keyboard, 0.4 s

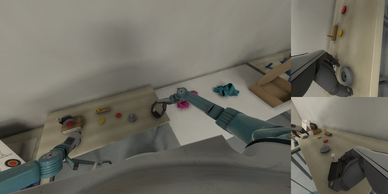R 77 617 315, -39 65 -65, -77 15 62, 51, tips 15 13 124, 21 80 126, 4 78 125. L -422 623 130, -47 88 7, -14 0 -99, 48, tips 15 -3 124, 15 -88 125, 6 -44 74. Base. Camera 651, 0 80 59, 100 0 0

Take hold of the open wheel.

R> d1 f1 w1 k3 j2 x15 thumb -2 -1 0 L> a4 f9 w1 x12 thumb 0 -6 0 index 0 8 0
